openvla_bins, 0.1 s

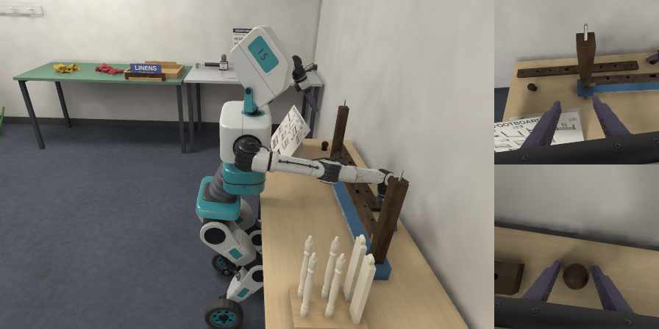R 656 268 1473, 31 83 46, -1 49 -87, 67. L 352 -303 1700, 48 74 47, 9 49 -86, 65. Base. Camera 958, 3 -87 -49

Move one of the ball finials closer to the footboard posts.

128 128 128 128 128 128 64 128 128 128 128 128 128 129 128 128 128
